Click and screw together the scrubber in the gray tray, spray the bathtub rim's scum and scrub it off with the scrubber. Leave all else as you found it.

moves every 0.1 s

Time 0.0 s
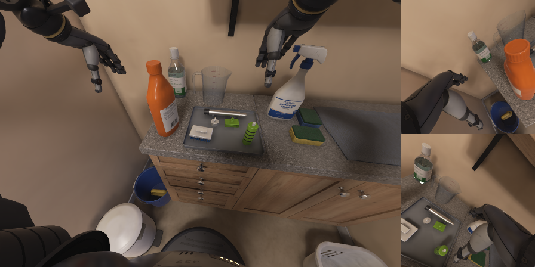C547 R541536337500600500515500599096t515488623i521606624m504606625r487607622l472604602e607514279 L433546349500600500485500401096t515512623i521394624m504394625r487393622l472396602e375543286 E508547

hold
R500499500 L500499500
R500495500e500495500 L500495500e500495500
R500490500e500490500 L500490500e500490500
R500486499e500486500 L500486499e500486500
R500483499e500483500 L500483499e500483500
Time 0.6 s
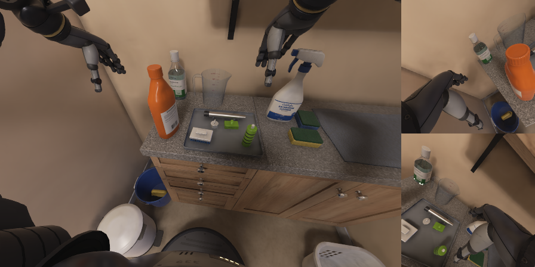C547 R541535337500600500515500599096t515488623i521606624m504606625r487607622l472604602e607513279 L433545349500600500485500401096t515512623i521394624m504394625r487393622l472396602e375543286 E508547

R500479500e500480500 L500479500e500480501
R500475500e499477500 L500475500e501477502
R500474500e499477500 L500474500e501476502
R500476500e499478500 L500475500e501477501
R500480500e500480500 L500480500e500480500
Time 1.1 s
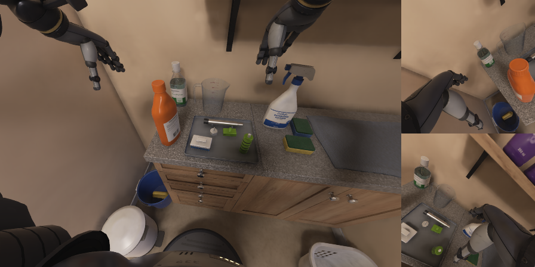C547 R541534337500600500515500599096t515488623i521606624m504606625r487607622l472604602e606513279 L433544349500600500485500401096t515512623i521394624m504394625r487393622l472396602e376542287 E508547

R500481500e501480500 L501481500e500480500
R500480500e501479500 L500480500e500479500
R501478500e501478500 L500478500e500478500
R501478499e500478500 L500478499e500477499
R500477499e500478500 L500477499e500478500
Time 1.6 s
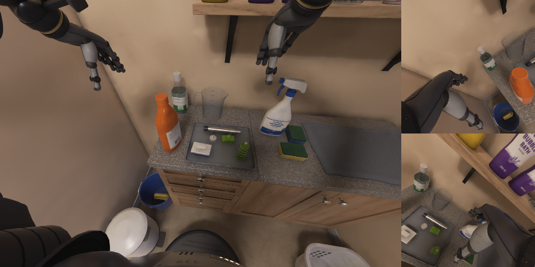C547 R541534337500600500515500599096t515488623i521606624m504606625r487607622l472604602e606513279 L433544349500600500485500401096t515512623i521394624m504394625r487393622l472396602e375542287 E508547

R500477500e500478500 L500477500e500478500
R500477500e500478500 L500477500e500478500
R500479500e500478500 L500479500e500479500
R500479500e500478500 L501479500e500478500
R500479500e500478500 L501479500e500478500
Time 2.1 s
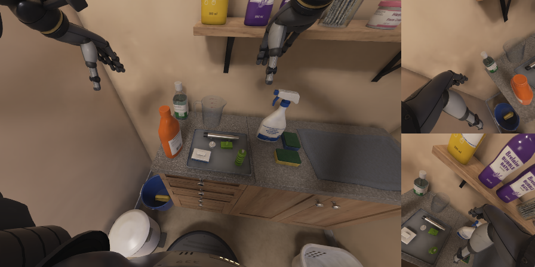C547 R541534337500600500515500599096t515488623i521606624m504606625r487607622l472604602e606513279 L433544349500600500485500401096t515512623i521394624m504394625r487393622l472396602e376542287 E508547

R500479500e500478500 L500478500e500478500
R500477500e500478500 L500477500e500478500
R500478500e500478500 L500478500e500478500
R500478499e500478500 L500479500e500478499
R500479499e500479500 L500479500e500479499
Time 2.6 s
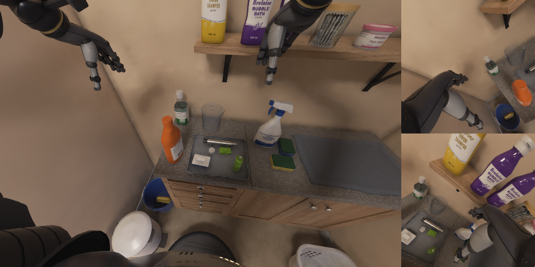C547 R541534337500600500515500599096t515488623i521606624m504606625r487607622l472604602e606513279 L433544349500600500485500401096t515512623i521394624m504394625r487393622l472396602e376542287 E508547

R500479500e500480500 L500479499e500480500
R500480500e500480500 L500480499e500480500
R500480500e500479500 L500479500e500479500
R500481500e501480500 L500480500e499479499
R501484500e502481500 L500484500e499481498
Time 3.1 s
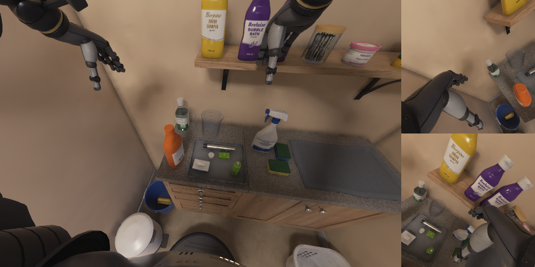C547 R541534337500600500515500599096t515488623i521606624m504606625r487607622l472604602e606513279 L433544349500600500485500401096t515512623i521394624m504394625r487393622l472396602e375542287 E508547

R501488500e502485500 L500489500e498485498
R500493500e501491500 L500493500e499491499
hold
L500499500
hold
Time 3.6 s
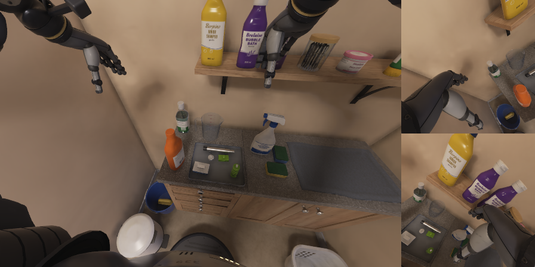C547 R541536337500600500515500599096t515488623i521606624m504606625r487607622l472604602e607514279 L433546349500600500485500401096t515512623i521394624m504394625r487393622l472396602e375543286 E508547

hold
hold
L501500500
L504505501500501501500
L509512504500502502500
L515519506500504503500e507509512
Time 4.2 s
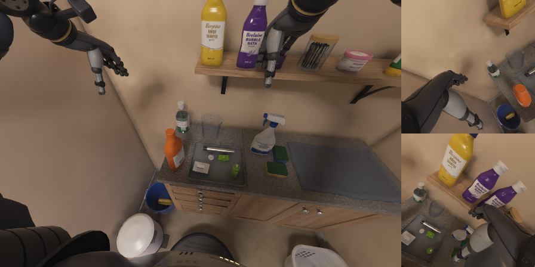C547 R541536337500600500515500599096t515488623i521606624m504606625r487607622l472604602e607514279 L435548349499600500484500401096t515512623i521394624m504394625r487393622l472396602e376543287 E508547

L521526506499505504500e509514516
L526533506499506504500e510518517
L530538504500507504500e511520517
Re500501500 L533542501500508503500e512525516
L535543497500509501500e513531515
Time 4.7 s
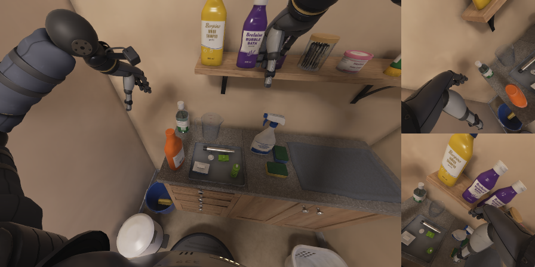C547 R541536337500600500515500599096t515488623i521606624m504606625r487607622l472604602e607514279 L449567352492600500472497404096t515512623i521394624m504394625r487393622l472396602e381553296 E508547

L536544494500510500500e514533513
L535542491500509499500e514534510
L533539487500508497500e514536506
L529535485500507496500e512534502
L525529485500506496500e511530500
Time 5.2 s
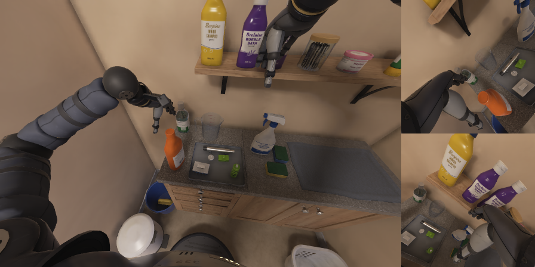C547 R541536337500600500515500599096t515488623i521606624m504606625r487607622l472604602e607514279 L467589346495600501457498410096t515512623i521394624m504394625r487393622l472396602e388572300 E508547

L521523487499505496500e509526499
L516517489499503497500e506520498
L510511492500502498500e505514498
L505505496
hold
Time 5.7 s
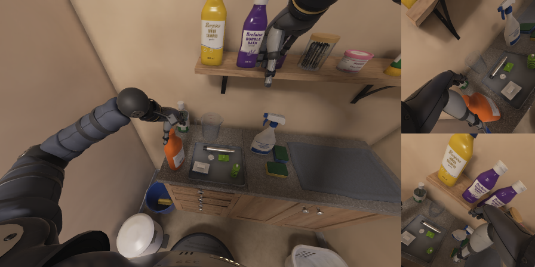C547 R541536337500600500515500599096t515488623i521606624m504606625r487607622l472604602e607514279 L475597341500600500452500412096t515512623i521394624m504394625r487393622l472396602e392581300 E508547

hold
hold
L500500500 B500500491
B500500475
R502500499 B500500457
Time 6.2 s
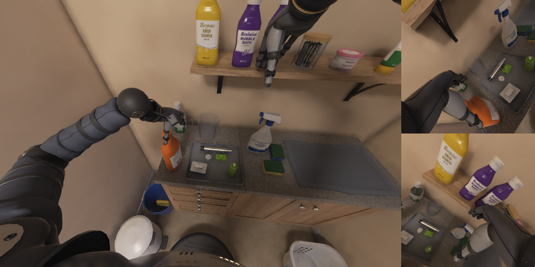C547 R541536337500600500515500599096t515488623i521606624m504606625r487607622l472604602e606514280 L475597341500600500452500412096t515512623i521394624m504394625r487393622l472396602e392581298 E508547

L503499499 B500500449
L504499499 B500500451
B500500465
L498500500 B500500484
R495499500 L495500500500500499500
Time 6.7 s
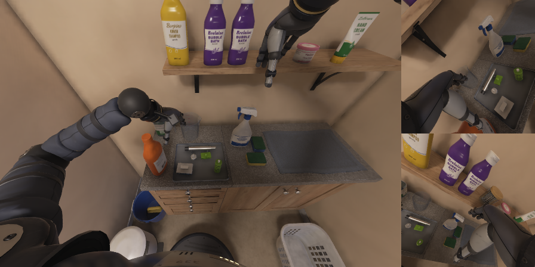C547 R541536337499600500515500599096t515488623i521606624m504606625r487607622l472604602e606514279 L475597341499600500452500412096t515512623i521394624m504394625r487393622l472396602e391581300 E508547

hold
hold
hold
hold
L501500500
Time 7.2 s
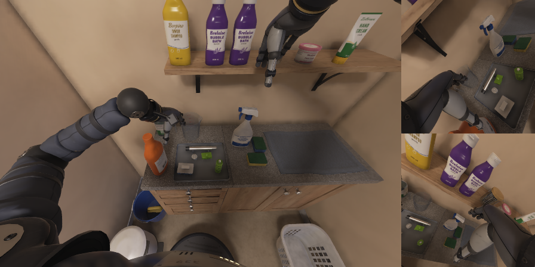C547 R541536337500600500515500599096t515488623i521606624m504606625r487607622l472604602e606514279 L475597341500600500452500412096t515512623i521394624m504394625r487393622l472396602e391581300 E508547

hold
hold
R499500500
L502502501501499500500t500496501i500504501m500504500r500504500l500503502
L510511508505494499500t500489501i500512501m500512500r500512500l500509505
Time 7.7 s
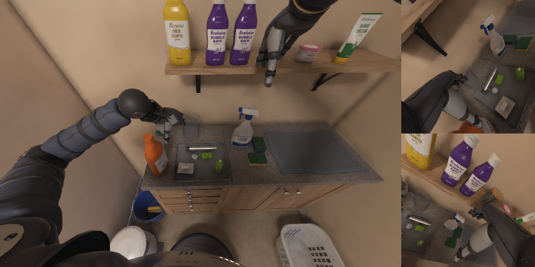C547 R541536337500600500515500599096t515488623i521606624m504606625r487607622l472604602e607514279 L475598342500600502453502412096t515510624i521397625m504396625r488396622l472397603e392582300 E508547

L519521515508488498500i500513501m500512500r500512500
L523527518510485497500t500487500i500511500m500512500r500512500l501509504
L524527519511484497500t500488500i500511500m500512500r500512500l501510503
L524527518512484498500t500487500i500511500m500512500r500512500l500510502
L524527518512485498500t500488500i500511500m500512500r500512500l500507501
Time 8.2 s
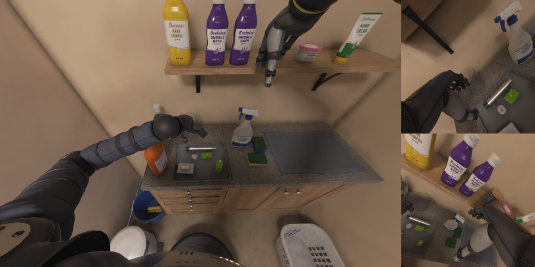C547 R541536337500600500515500599096t515488623i521606624m504606625r487607622l472604602e607514279 L488612352502598521480521404058t515490624i521417626m504417625r488416622l473414609e405594302 E508547

L524528518512485497500t501484499i500506500m500503500r500505500l500505500
L523530518511485497500t500499500m500502500r500502500
L519538517509487498500t500494499i500506499m500504499r500502500l500504500e528521497
L514546517507490499500t501476494i500517497m500511498e521518494
L508551515505495499500t500495500i500503500m500501500e512517490
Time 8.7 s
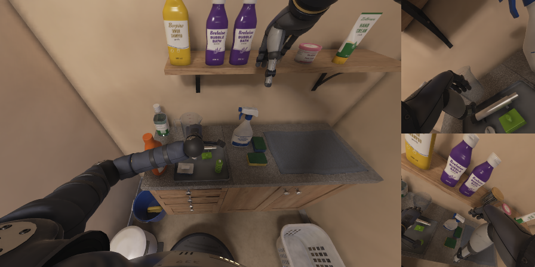C547 R541536337500600500515500599096t515488623i521606624m504606625r487607622l472604602e606514279 L498632362499593537503537407025t516469622i521432624m504427624r488422622l473420609e420606301 E508547

L502549511t499508501i500494501m500498501e506514489
L499531505
L499510501
hold
L500500500
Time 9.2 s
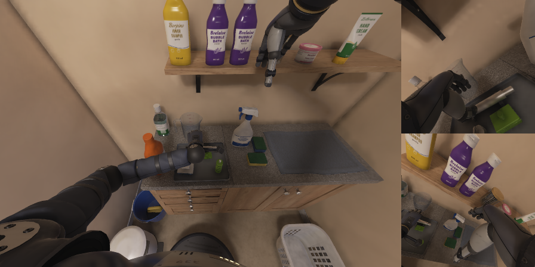C547 R541535337500600500515500599096t515488623i521606624m504606625r487607622l472604602e607514279 L498642364499593538503538407046t514483624i521423626m504423625r488422622l473420609e422610298 E508547

L500502500499500500500t501496500i500505500m500504500r500504500l500504500
L499509501495500500500t501495500m500505500r500505500l500505500
L499516501491501500500i500506500m500505500r500505500l500505500
L500520500491501500500t500501500i500501500m500501500r500504500l500504500
L500520500494500500500t501489498i500507499m500503499
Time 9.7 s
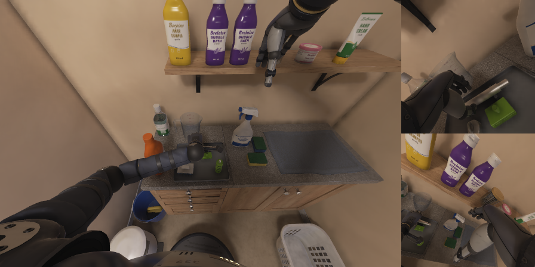C547 R541536337500600500515500599096t515488623i521606624m504606625r487607622l472604602e607514279 L498650364499596527502527404037t515479624i521428626m504428625r488428622l472426609e423610298 E508547

L500516500497500500500t500498500i500501500m500502500
L500511500t500491499i500506499m500503500
L500508500t499503501i500498500m500501500
L500506500
L500503500m500499500
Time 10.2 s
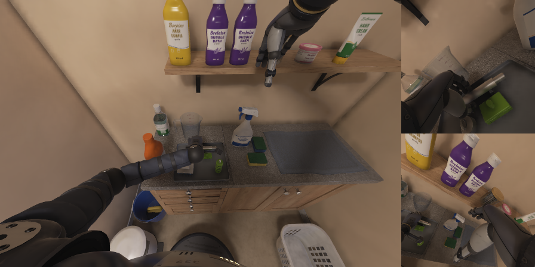C547 R541535337500600500515500599096t515488623i521606624m504606625r487607622l472604602e607514279 L498655364499597526502526403030t515475624i521430625m504430625r488429622l472427609e424612297 E508547

L500501500
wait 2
Lt500495500i500504500m500505500r500505500l500505500
hold
Li500504500m500505500r500505500l500505500
Lt500496500i500504500m500505500r500505500l500505500
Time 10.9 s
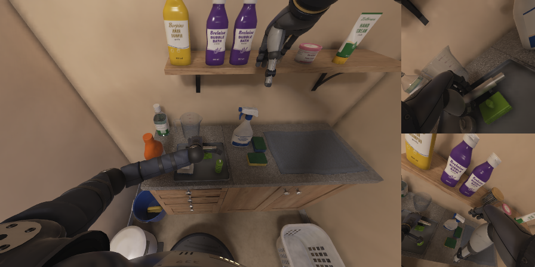C547 R541535337500600500515500599096t515488623i521606624m504606625r487607622l472604602e607514279 L498655364499597526502526403023t515472624i521434625m504434625r488434622l472432609e424612297 E508547

Li500504500m500505500r500505500l500505500
Lt500496500i500504500m500505500r500505500l500505500
Lt500499500i500499500m500501500r500501500l500505500
Lt501492498i500503499m500502499r500502499
Lt502484495i500507498m500504498r500503499
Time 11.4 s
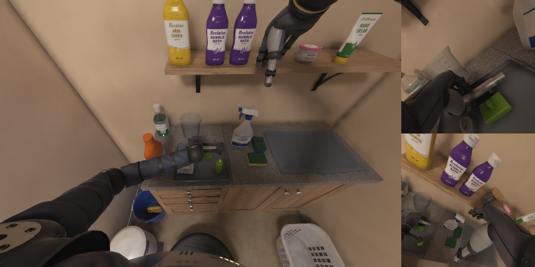C547 R541536337500600500515500599096t515488623i521606624m504606625r487607622l472604602e607514279 L498655364499597526502526403019t515470625i521436625m504437626r487437622l472439609e423612297 E508547

Lt502480493i500510497m500506497
hold
Li499511497m500507497r501504499l500501500
hold
hold
L500477499e496492507
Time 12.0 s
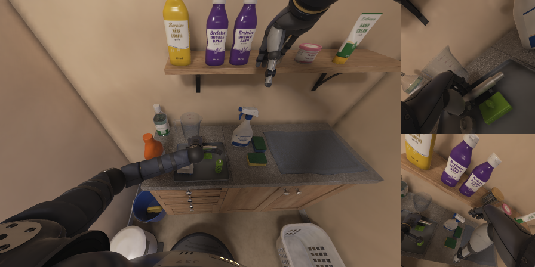C547 R541536337500600500515500599096t515488623i521606624m504606625r487607622l472604602e607514279 L498655364499597526502526403017t515468624i521437625m504437625r488438622l472441609e423612297 E508547

L499455498500500498500e493486511
L497449498500500492500e486487507
L495457497500500486500e481492499
L493464497501499483500e477495494
L493470496501499482500t499482494m501506498r500503499e476496491
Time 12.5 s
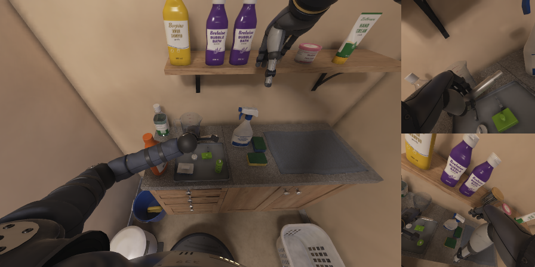C547 R541536337500600500515500599096t515488623i521606624m504606625r487607622l472604602e607514279 L497633363516595526507526404017t516468624i521437625m504438625r488439622l472441609e415606298 E508547

L493473496501500481500
L494473496500500480500
L494473496500500481500
L493473496501500481500
L493473496501500481500
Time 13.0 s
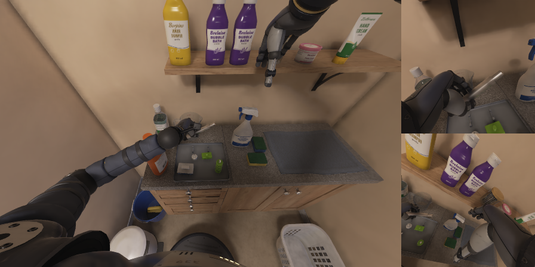C547 R541536337500600500515500599096t515488623i521606624m504606625r487607622l472604602e607514279 L494618361548583527516522404017t516468624i521437625m504438625r488439622l472441609e404605292 E508547

L494474496501500481500
L494474497501500481500e483496487
L494474497501500480500
L494473496501500480500
L495474496500500481500
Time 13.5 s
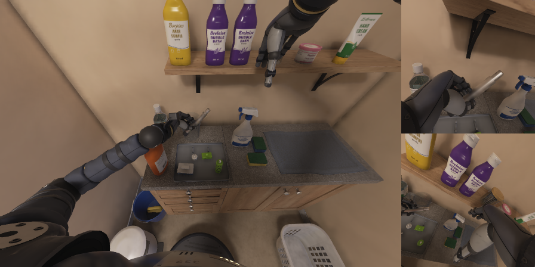C547 R541536337500600500515500599096t515488623i521606624m504606625r487607622l472604602e607514279 L492602359575560528523516404017t516468624i521437625m504438625r488439622l472441609e395604284 E508547

L495474496500500481500
L495475496501500481500t498482494
L495475496501500481500
L495474496501500481500
L495474496501500481500
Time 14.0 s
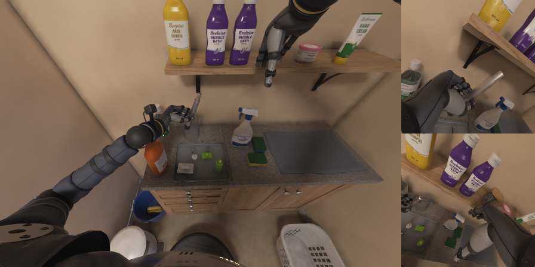C547 R541536337500600500515500599096t515488623i521606624m504606625r487607622l472604602e607514279 L490587357591530528527508404017t515469624i521437625m504438625r488439622l472441609e393607277 E508547

L496475496501500481500e503509489
L496475496501500480500
L496476497500500482500
L498485498500500489500
hold
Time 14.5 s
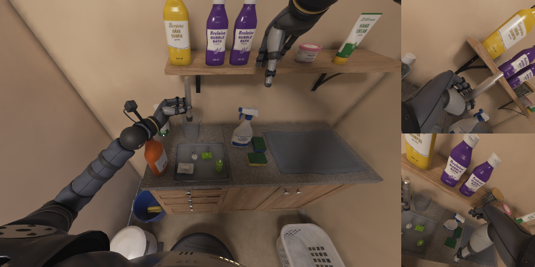C547 R541536337500600500515500599096t515488623i521606624m504606625r487607622l472604602e607514279 L488574356596501528528500404017t515469624i521437625m504438625r488439622l472441609e396612272 E508547

hold
L500501500500500500500
hold
Rr500499500 L500500500
Ri501500500m501500500r500480501l501492504
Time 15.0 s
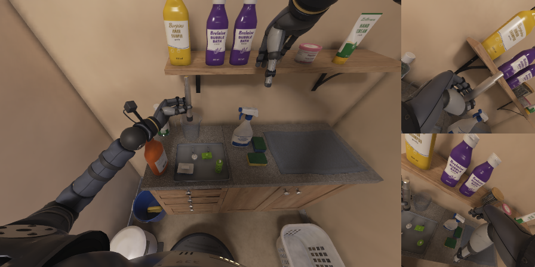C547 R541536337500600500515500599096t515488623i521606624m504606625r487606622l472604602e607514279 L488574356596500529529500404017t515469624i521437625m504438625r488439622l472441609e396612272 E508547

Ri502500500m502500500r501448487l503463506
Ri502500500r502437457l507439486
Rr502458447l506447460
Rr502486461l505473456
Rr501499487l501496474
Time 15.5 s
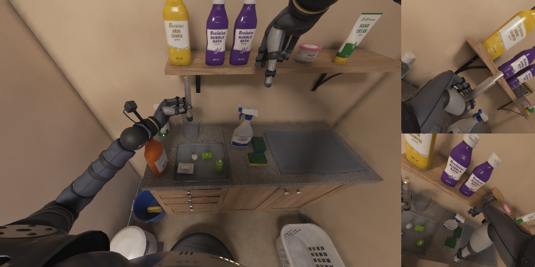C547 R541536337500600500515500599096t515488623i523606624m506606625r490540571l479538572e607514279 L488574356596500528528500404017t515469624i521437625m504438625r488439622l472441609e396612272 E508547

Rr500500498l500500491
Rr500500498
R500502501l500500498 Lt497482494
R498506503500499499500l500500498
R495513507500498498500r500500498e497510510
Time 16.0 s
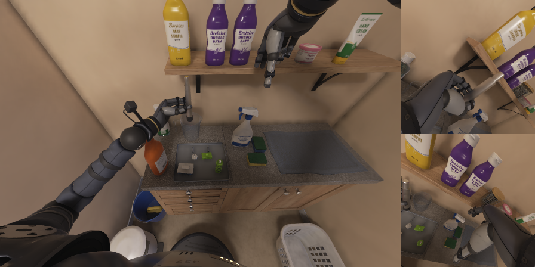C547 R541537338500600500515500599096t515488623i523606624m506606625r490540567l479538562e606514279 L488574356596500528528500404017t514469624i521437625m504438625r488438622l472441609e396612272 E508547

R492520511500497498500l500500498e495518516
R490527513499496497500e493523519
R488533515499495497500l500501499e491527521
R485538515500495497500e491533522
R482542514500494497500e488538523
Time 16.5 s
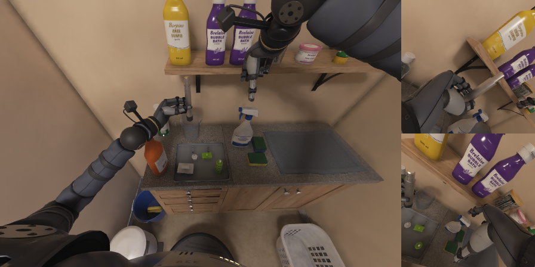C547 R535552344506600499507500600096t515488623i523606624m506606625r490540566l478539560e602527290 L488574356596500529529500404017t514469624i521437625m504437625r488438622l472441609e396612272 E508547

R480546512500494498500e487544522
R478548510500494499500e487549519
R477549507501494500500e484551516
R476548504501494501500e483554512 Le499500500
R476546501500495502500e484554507
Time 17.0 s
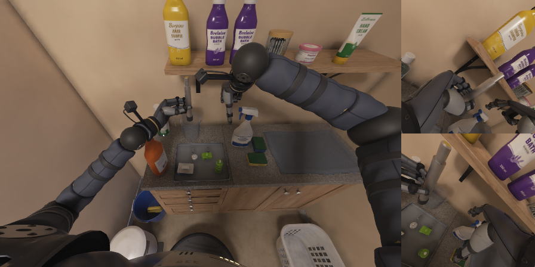C547 R524578349507600500496500600096t515488623i523606624m506606625r490540566l478539560e594553299 L488574356596500529529500404017t514469624i521437625m504437625r488438622l472441609e396612272 E508547

R477543499500496502500e483553503
R479539496500497503500e483550499 Lt499482494
R481535495500498503500e484545496
R484529494500499503500e486539494
R487524494500499502500e488533493
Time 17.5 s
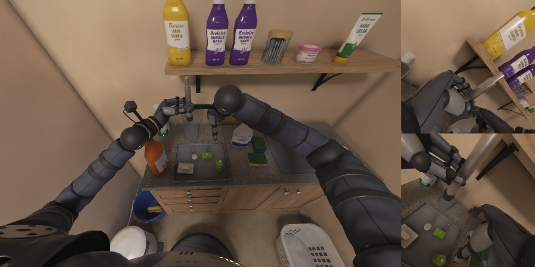C547 R513598348502600500491500600096t515488623i523606624m506606625r490540566l478539560e585579299 L488574356596500529529500404017t514469624i521437625m504438625r488438622l472441609e396612272 E508547

R490519494500499502500e490526493
R494513496e494518494
R496507498500500501500e496511497
R499503499
hold
